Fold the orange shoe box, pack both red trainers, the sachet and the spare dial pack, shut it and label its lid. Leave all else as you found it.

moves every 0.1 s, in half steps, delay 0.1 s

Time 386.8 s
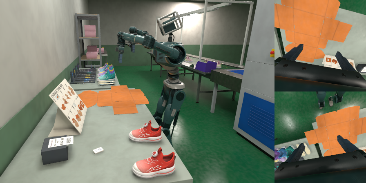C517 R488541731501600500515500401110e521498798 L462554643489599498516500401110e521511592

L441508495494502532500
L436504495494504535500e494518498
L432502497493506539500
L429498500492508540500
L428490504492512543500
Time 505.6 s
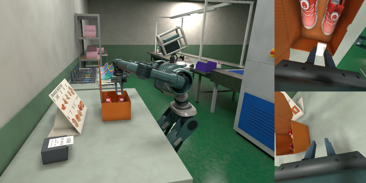C517 R460608662455577456483541589030e544578732 L468600560504598483598500518027e510549507

hold
L500542497
L499586492
L499602489
L499598492
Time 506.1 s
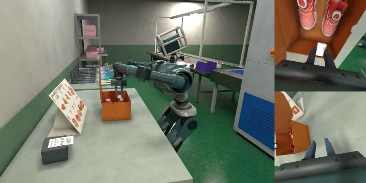C517 R460608662455577456483541589030e544578732 L468610559504598483598499518027e509553506

L499598492
L499596492
L499586492
L501574493e498532496
L501558493e500522497
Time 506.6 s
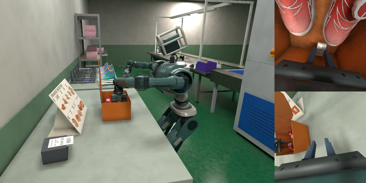C517 R460608662455577456483541589030e544578732 L468636557504598483598499518027e507566505

L502542494502500501512e499514502
Re500502500 L501522496e501510498
hold
hold
hold
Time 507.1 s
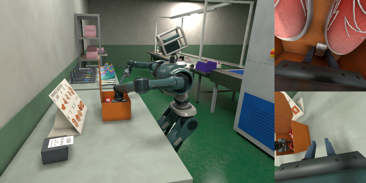C517 R460608662455577456483541589030e544578732 L468645555503599484598500518039e507570504

hold
R525466471511496493500 L500474503
R551430443520492486500 L499442507
R561416434523492483500 L496418507
R556424440520494483500 L498410506
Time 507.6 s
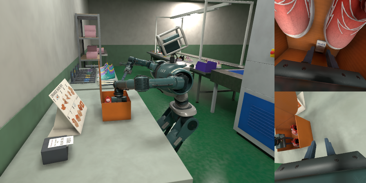C517 R467598654462584462482534592030e537574731 L468637556503599483598500518039e507567504

R535454462513496488500 L499408504
R514482486 L499406502
L499406502
L504412498500496500500
L518438481509474505500
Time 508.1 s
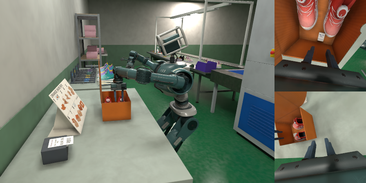C517 R474590647468589468482528594030e525566728 L468611557503599484598500518039e509555504

L533466465518452510500
L542480454521442512500e563494422
L540480456522440514500
L541480458524440512500
L540480456522440511500
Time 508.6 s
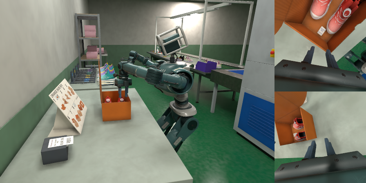C517 R474590647468589467482528594030e525565728 L477602547496600501579502561039e523552489

L539478454522440511500
L539478454522440514500
L540478453522440514500
R500500500 L537478453522440511500
L536476452522440511500
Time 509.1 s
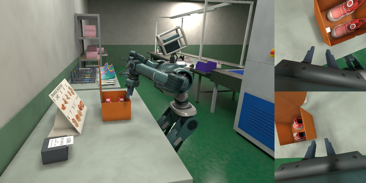C517 R474590647468589467482528594030e525565728 L488596534478596516533492594039e547556472

L536478452522442511500
L537478450521442512500
L534480453519446511500
L520488473513466506500
L506496492
